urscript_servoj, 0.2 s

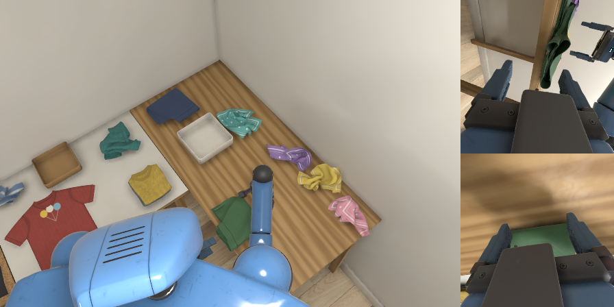R joints -2 18 89 0 -107 51, 541 -202 877, 0 0 -100, -76 -65 0, 94. L joints -23 -27 92 103 -26 -23, 347 -3 804, 62 -73 -29, 19 -22 96, 80. Torso joints 713. Base. Camera -149 -208 2378, 52 9 -85, 10 -99 -5
servoj([-0.0300, 0.3123, 1.5562, -0.0018, -1.8698, 0.8971]) # right
rq_move(0) # right
servoj([-0.4018, -0.4706, 1.6055, 1.7917, -0.4584, -0.3942]) # left
rq_move(37) # left
set_torso([0.713])
set_base([0.000, 0.000, 0.0000])

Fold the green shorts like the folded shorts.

servoj([-0.0377, 0.3011, 1.5336, -0.0018, -1.8366, 0.9046]) # right
servoj([-0.4152, -0.4415, 1.5465, 1.9689, -0.4816, -0.5608]) # left
rq_move(0) # left
